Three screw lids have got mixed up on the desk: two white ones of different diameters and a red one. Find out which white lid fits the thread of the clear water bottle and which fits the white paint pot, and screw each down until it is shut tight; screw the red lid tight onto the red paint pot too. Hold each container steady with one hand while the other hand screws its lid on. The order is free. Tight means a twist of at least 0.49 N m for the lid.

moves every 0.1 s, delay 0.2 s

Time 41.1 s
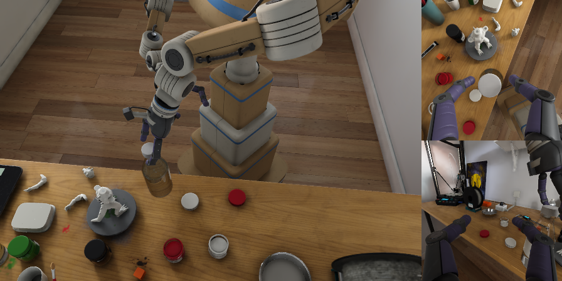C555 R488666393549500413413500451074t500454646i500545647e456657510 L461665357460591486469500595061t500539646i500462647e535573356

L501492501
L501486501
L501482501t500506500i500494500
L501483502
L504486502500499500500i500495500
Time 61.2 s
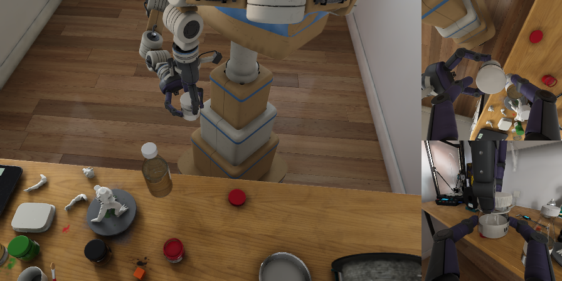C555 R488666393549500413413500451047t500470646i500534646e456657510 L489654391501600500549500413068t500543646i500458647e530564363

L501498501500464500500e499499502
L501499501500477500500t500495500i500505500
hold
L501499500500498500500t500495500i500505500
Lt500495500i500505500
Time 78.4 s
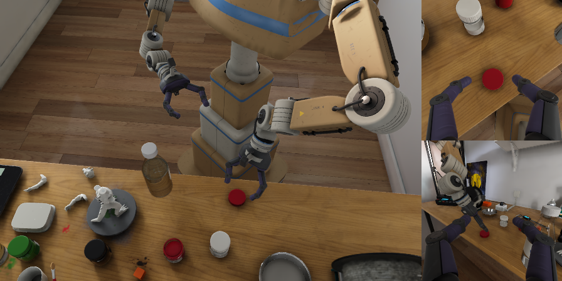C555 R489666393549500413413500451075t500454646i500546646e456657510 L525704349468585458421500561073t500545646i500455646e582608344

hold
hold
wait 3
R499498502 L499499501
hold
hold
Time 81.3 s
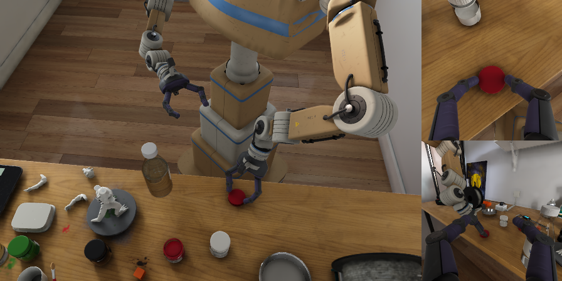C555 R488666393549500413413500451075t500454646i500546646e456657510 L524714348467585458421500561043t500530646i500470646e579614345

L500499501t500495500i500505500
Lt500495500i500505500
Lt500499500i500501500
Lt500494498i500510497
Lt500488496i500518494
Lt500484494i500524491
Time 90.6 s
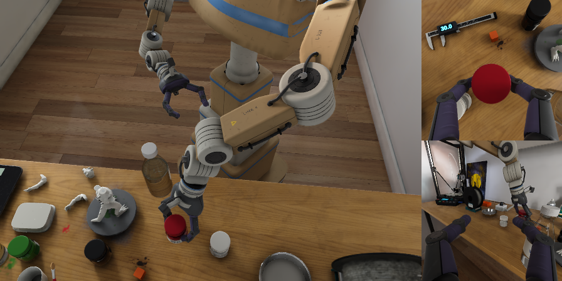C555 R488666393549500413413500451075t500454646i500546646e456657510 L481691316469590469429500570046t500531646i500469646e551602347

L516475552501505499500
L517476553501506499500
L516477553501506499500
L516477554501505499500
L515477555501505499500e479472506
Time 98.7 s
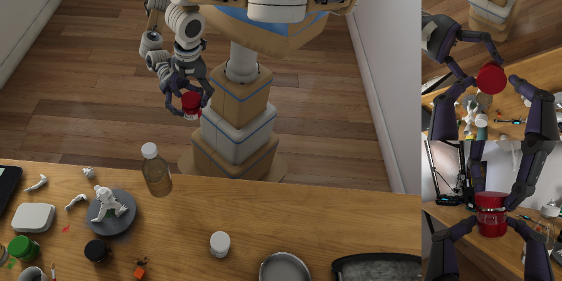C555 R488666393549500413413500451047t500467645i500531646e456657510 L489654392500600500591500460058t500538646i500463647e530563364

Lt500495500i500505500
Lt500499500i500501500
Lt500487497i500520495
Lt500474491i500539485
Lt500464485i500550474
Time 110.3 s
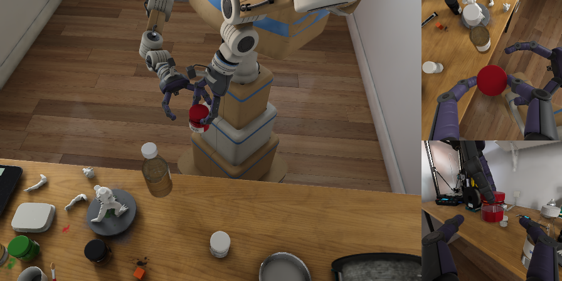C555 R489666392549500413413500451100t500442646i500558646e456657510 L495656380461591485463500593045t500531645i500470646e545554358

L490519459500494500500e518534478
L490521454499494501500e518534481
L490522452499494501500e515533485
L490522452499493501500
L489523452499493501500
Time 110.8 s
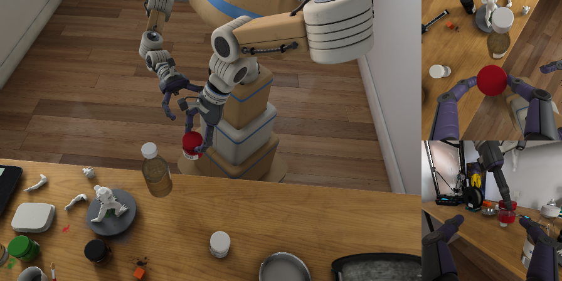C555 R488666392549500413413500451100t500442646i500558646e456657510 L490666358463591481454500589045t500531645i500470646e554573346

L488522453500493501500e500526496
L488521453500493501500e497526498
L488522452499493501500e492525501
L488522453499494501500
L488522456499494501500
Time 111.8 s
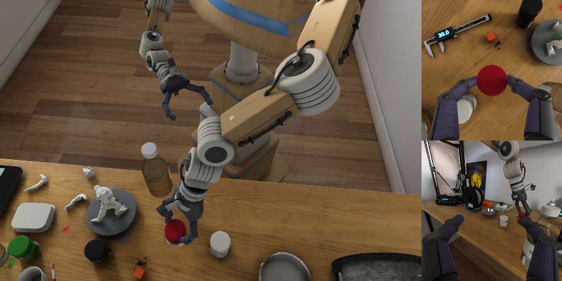C555 R488666392548500413413500452100t500442646i500558646e456657510 L480692311468591473436500577045t500531645i500470646e546597348

L497517498499499501500
L498512501
L500507502
hold
Lt500481495i500528491
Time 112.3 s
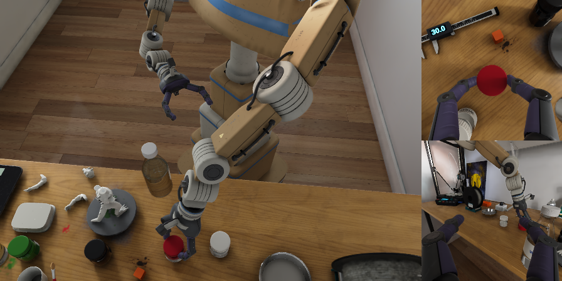C555 R488666392549500413413500451100t500442646i500558646e456657510 L479703306468591472434500575045t500531645i500470646e539608354

Lt500501500i500501500
Lt500502500i500498500
Lt500504500i500496500
Lt500509500i500490500
Lt500514500i500485500
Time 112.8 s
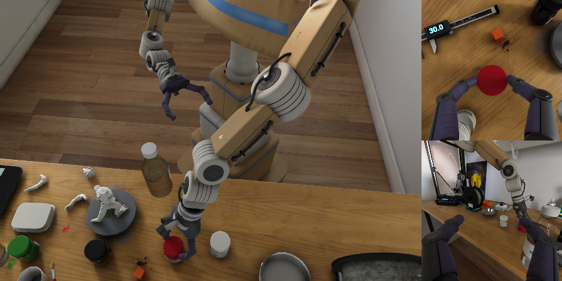C555 R488666392549500413413500451100t500442646i500558646e456657510 L479705306468590472434500575051t500535645i500467646e539609355

L501498502t500510500i500489500
Lt500504500i500495500
hold
hold
L501496502
L501494502
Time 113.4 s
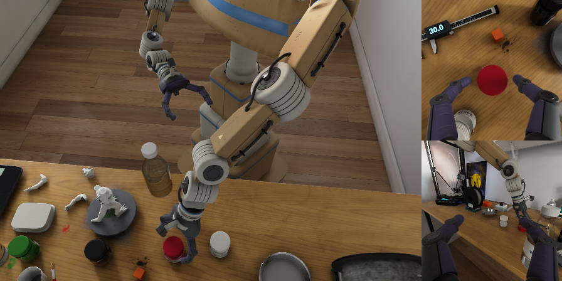C555 R488666392549500413413500451100t500442646i500558646e456657510 L478705306468590472434500575074t500546646i500455646e538610355

L501489502
L501483502
L503477504t500511500i500488500
L507472507t500513500i500487500
L509470509
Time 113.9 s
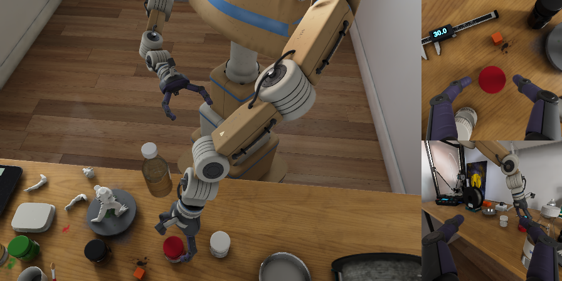C555 R488666392549500413413500451100t500442646i500558646e456657510 L478700306468590471434500575074t500546646i500455646e540606353

L509473509
L507479507
L505485505
L502492503
hold
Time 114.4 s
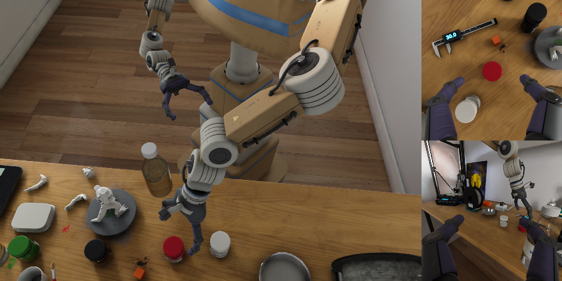C555 R489666392549500413413500451100t500442646i500558646e456657510 L482687309468590471434500575099t500559646i500443647e548594347

hold
L501498502
hold
hold
R500499503
hold
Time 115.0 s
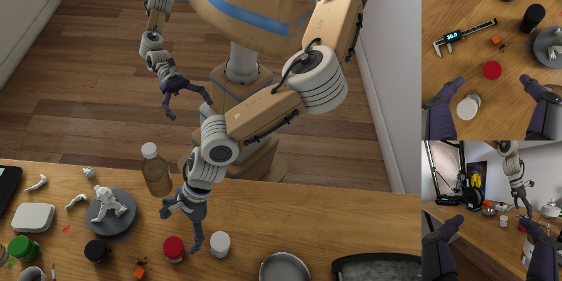C555 R489666392549500413413500451100t500442646i500558646e456657510 L482686310468590472434500575100t500559646i500442646e549593346

hold
R500498501
hold
hold
hold
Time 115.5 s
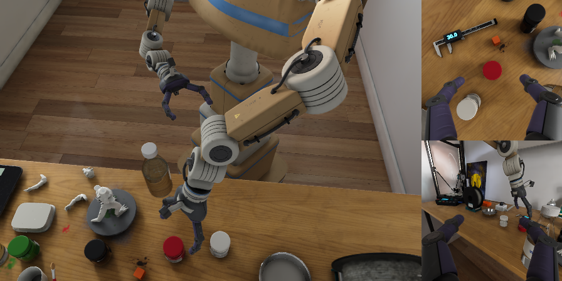C555 R488666393549500413413500451100t500442646i500558646e456657510 L482687310468590472434500575100t500559646i500442646e549593346

hold
hold
hold
hold
hold
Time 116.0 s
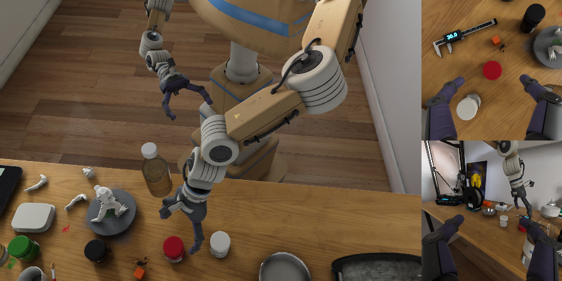C555 R488666393549500413413500451100t500442646i500558646e456657510 L482687310468590472434500575100t500559646i500442646e549593346

done
